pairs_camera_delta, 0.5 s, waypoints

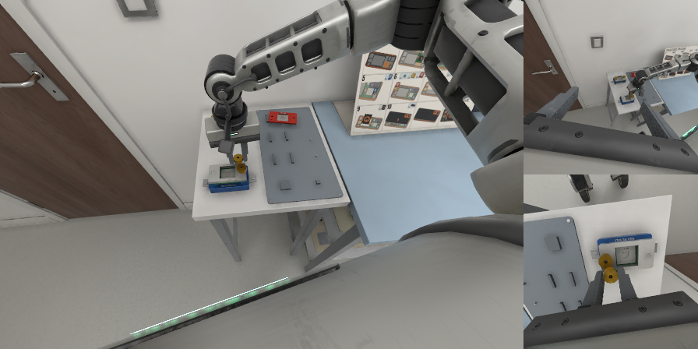R -62 -45 498, 1 56 83, -97 19 -12, 24. L -311 -96 -33, 17 -34 93, 95 29 -7, 110. Base. Head -17 56. Camera 1329, 0 -56 -83

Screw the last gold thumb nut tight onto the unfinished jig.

R: position x=-60 y=+15 z=-15 rotation rx=-0.2 ry=-28.6 rz=-42.9 grip=-24 | L: position x=+0 y=+0 z=+0 | base forward=+0 left=+0 turn_left=+0.0
